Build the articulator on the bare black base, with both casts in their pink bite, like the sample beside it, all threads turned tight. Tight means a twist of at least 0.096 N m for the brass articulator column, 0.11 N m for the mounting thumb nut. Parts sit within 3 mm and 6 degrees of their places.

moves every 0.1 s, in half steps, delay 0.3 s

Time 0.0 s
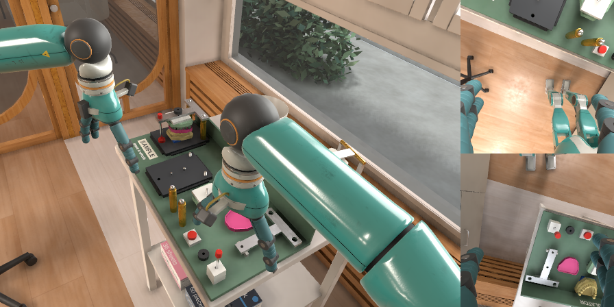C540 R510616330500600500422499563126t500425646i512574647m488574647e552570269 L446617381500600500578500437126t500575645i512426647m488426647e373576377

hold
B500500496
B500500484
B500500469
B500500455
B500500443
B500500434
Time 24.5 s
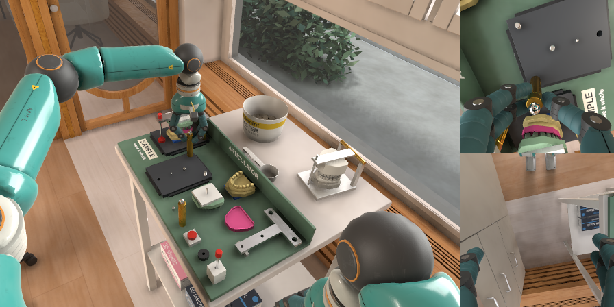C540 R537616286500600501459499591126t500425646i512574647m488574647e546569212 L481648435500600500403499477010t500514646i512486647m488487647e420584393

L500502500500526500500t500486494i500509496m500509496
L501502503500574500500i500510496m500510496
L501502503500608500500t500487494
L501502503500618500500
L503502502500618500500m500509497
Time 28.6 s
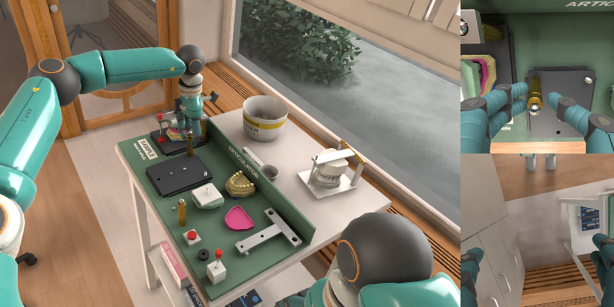C540 R537616286500600500459500591126t500425646i512574647m488574647e545569212 L482648434499600500557500418022t500520646i512481646m488481646e420586393

L501500503500382500500
L501500503500382500500
Re501500498 L499500502500382500500e503492499
L499500502500380500500
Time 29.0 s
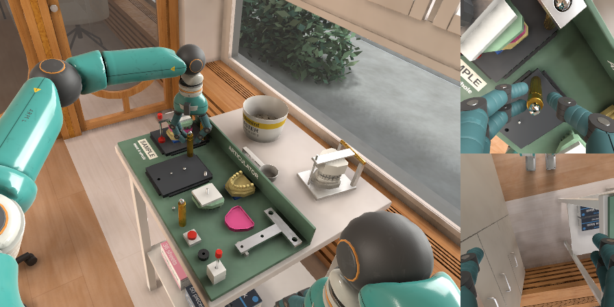C540 R537616286500600501459499591126t500425646i512574647m488574647e545569212 L483648435500600500600500493022t500520646i512481646m488481646e421586393

L498498503500380500500
L498496503500382500500
L497500501500382500500
L497502498500380500500
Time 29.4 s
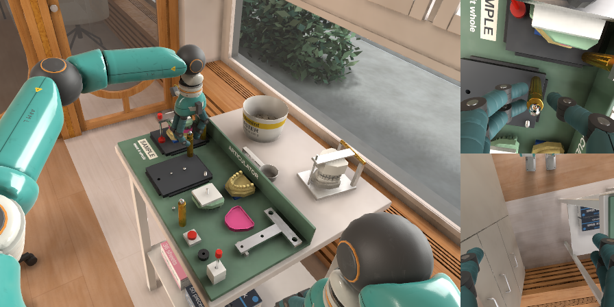C540 R537616286500600500459499591126t500425646i512574647m488574647e545569212 L483648435499600500568501573022t500520646i512481646m488481646e421586393

L496500500500380500500
L497500501500382500500
Re500498500 L498500499500382500500e499492497
Re503506499 L498502499500382500500
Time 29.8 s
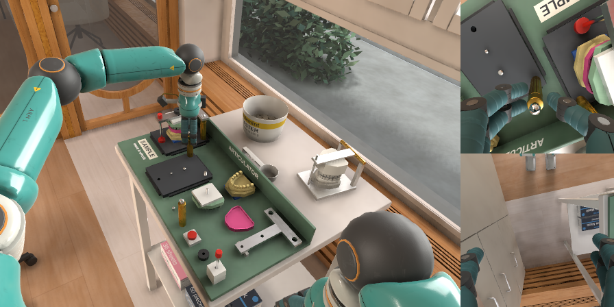C540 R537616286500600501459499591126t500425646i512574647m488574647e545569212 L482648435500600500486500599022t500520646i512481646m488481646e420585393

L499500497500382500500
L499498497500380500500t500495500i500505500m500505500
L499500497500380500500
L499500497500406500500t500495500i500505500
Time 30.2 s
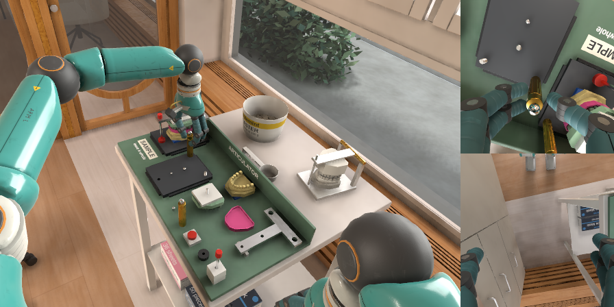C540 R537616286500600501459499591126t500425646i512574647m488574647e546569212 L482648435499600500415500552022t500520646i512481646m488481646e420584393

L498500499500452500500t500495500i500505500m500505500
Lt500495500i500505500m500505500
L500500500500498500500t500499500i500500499m500505500
Lt500496498i500503499m500503499
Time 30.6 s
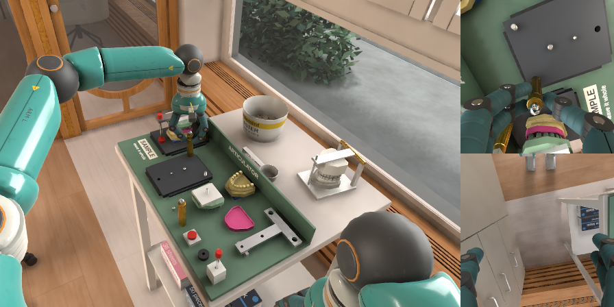C540 R537616286500600501459499591126t500425646i512574647m488574647e546569212 L481648435499600500402499480012t500515646i512486647m488485646e420584393

Lt500491496i500507497m500506497
hold
L500502500500526500500t500490496i500508497m500506497
L501502503500574500500
L501502503500608500500m500506498
